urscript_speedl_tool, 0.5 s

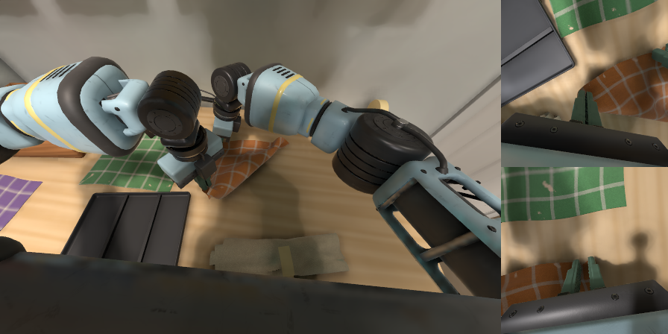R -100 413 378, -29 96 0, 1 0 100, 15. L -107 362 207, 0 100 -2, 65 1 76, 2. Base. Head 5 55. Camera 429, 0 82 57, 100 0 0

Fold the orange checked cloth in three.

speedl(in_tool([0.000, 0.001, 0.001, 0.00, -0.01, 0.00]), a=5) # right
rq_move(236) # right
speedl(in_tool([0.000, 0.000, 0.000, 0.00, 0.00, 0.00]), a=5) # left
rq_move(255) # left
set_base([0.000, 0.000, 0.000])
set_head([0.00, 0.00])
